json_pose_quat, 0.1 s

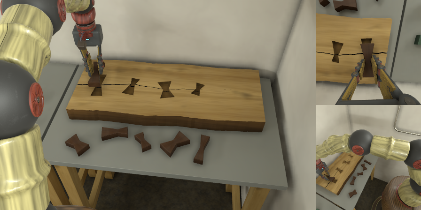R 752 53 940, 0 0 -100, -2 100 0, 24. Base. Camera -141 -229 1692, 69 4 -73, 4 -100 -2
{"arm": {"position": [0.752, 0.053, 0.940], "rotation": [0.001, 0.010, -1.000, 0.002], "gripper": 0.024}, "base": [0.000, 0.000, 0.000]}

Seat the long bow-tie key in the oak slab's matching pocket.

{"arm": {"position": [0.752, 0.051, 0.940], "gripper": 0.001}}
